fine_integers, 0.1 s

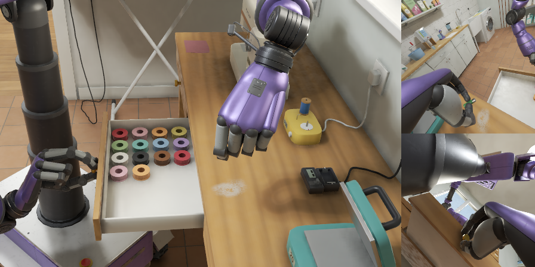R 287 -52 29, 73 68 3, -14 11 98, 16, tips 26 59 217, 42 100 219, 11 101 219, -17 75 98, -38 74 89. L 720 64 258, -14 5 -99, -21 97 8, 0, tips 28 -65 195, 31 -98 198, 12 -79 110, -17 -75 98, -39 -74 89. Camera 1220 -735 996, -48 65 -59, 78 62 4
28727,-5167,2944,5772,17157,16334,1568,2593,5860,21675,4195,10021,21912,1095,10076,21910,-1749,7548,9774,-3848,7360,8909,72003,6368,25780,3256,-29890,-922,0,2752,-6493,19493,3119,-9843,19763,1172,-7900,10954,-1738,-7536,9802,-3850,-7363,8870

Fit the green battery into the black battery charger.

28721,-5254,3000,5737,17148,16328,117,2521,8557,20777,3886,8621,21402,1031,8871,21389,-1780,7611,9714,-3758,7352,8922,74900,9040,25662,7362,-29166,-261,0,2765,-6978,19310,3230,-9242,19465,1174,-7903,10946,-1765,-7584,9775,-3769,-7361,8861
